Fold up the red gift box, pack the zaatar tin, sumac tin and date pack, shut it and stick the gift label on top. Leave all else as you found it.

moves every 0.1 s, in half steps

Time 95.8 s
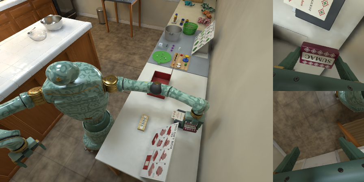C551 R358706303503599487555509583101e288662333 L591718351495598480597500477084e535675403

hold
Le499486504
Le499482504
hold
Le499490502
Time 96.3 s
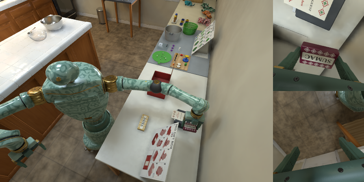C551 R358706303503599487555509583101e288662333 L591718351495598480597500477084e535671404

hold
L500498500
hold
hold
L492500531
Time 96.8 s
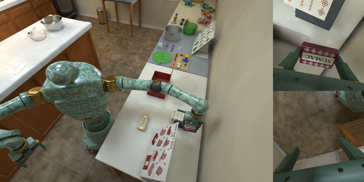C551 R358706303503599487555509583101e288662333 L591718351495598480597500477084e535670404

L477500560
L448492571
L418480561
L401474549
L397472541
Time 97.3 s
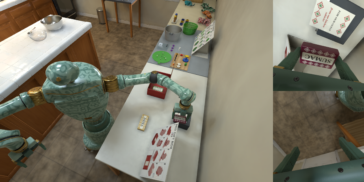C551 R358706303503599487555509583101e288662333 L576715365496598479597499478084e535678432

L394474538e479534569
L393478535e480530559
L391482528e478526552
L390488526e480514546
L388492519e482506540
